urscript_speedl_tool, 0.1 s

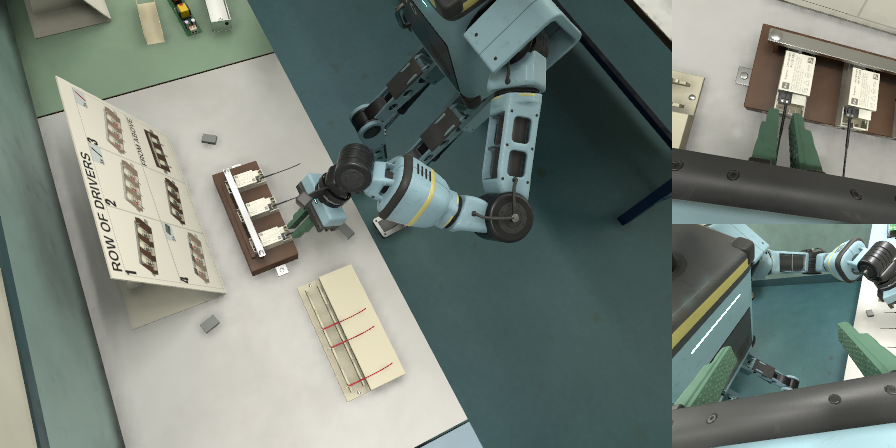R -1 657 883, 77 35 -53, -59 10 -80, 110. L -2 952 439, -50 83 -23, -42 0 91, 13. Base. Camera 1005, 8 90 43, 100 -9 0

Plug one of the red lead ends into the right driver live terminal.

speedl(in_tool([0.000, 0.000, 0.000, 0.00, 0.00, 0.00]), a=5) # right
rq_move(0) # right
speedl(in_tool([0.016, 0.003, -0.050, 0.00, 0.00, 0.00]), a=5) # left
rq_move(225) # left
set_base([0.000, 0.000, 0.00])
